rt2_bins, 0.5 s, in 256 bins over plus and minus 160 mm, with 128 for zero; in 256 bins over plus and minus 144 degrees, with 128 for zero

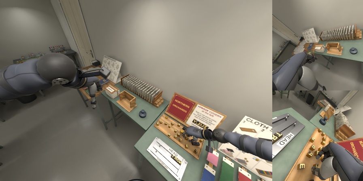R 377 -408 919, 0 0 -100, 77 63 0, 14, tips 15 26 124, 16 68 125, 6 43 74, -10 40 66, -22 39 60. L 457 144 1320, 0 0 -100, -100 0 0, 96, tips 15 12 123, 21 -106 124, 4 -106 125, -13 -107 122, -28 -104 102. Base. Camera 134 -8 1616, 76 -7 -65, -10 -100 0

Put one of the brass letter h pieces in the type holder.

0 138 113 122 128 128 140 217 128 128 128 128 128 128 128 128 128 128 128 128 128 128 128 128 128 128 128 128 128 0 128 128 128 128 128 128 128 128 128 128 128 128 128 128 128 128 128 128
